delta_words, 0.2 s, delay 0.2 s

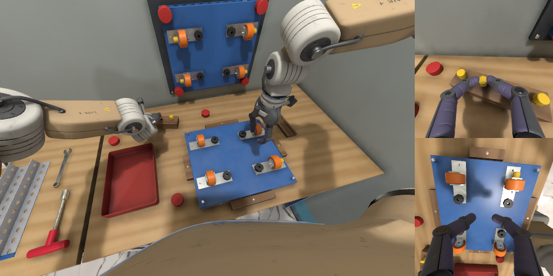R 167 408 306, 0 100 0, 29 0 -96, 29, tips 0 -23 146, 0 23 147. L -261 491 470, -28 57 77, 94 0 34, 11, tips 0 12 145, 0 -15 146. Base. Camera 553, 0 81 58, 100 0 0

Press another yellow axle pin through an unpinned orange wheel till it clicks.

R right 0 close 1t500500500i500500500 L up 13 close 11t500461470i500554452 B500500500
